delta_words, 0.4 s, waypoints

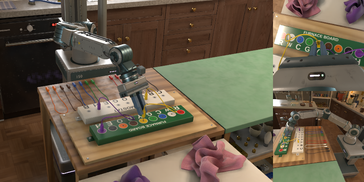R 56 691 1088, 40 82 -41, -72 0 -70, 11. Base. Camera 770, 2 49 87, 100 -5 0

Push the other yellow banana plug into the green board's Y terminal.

R right 1 down 8 close 11 B500500500
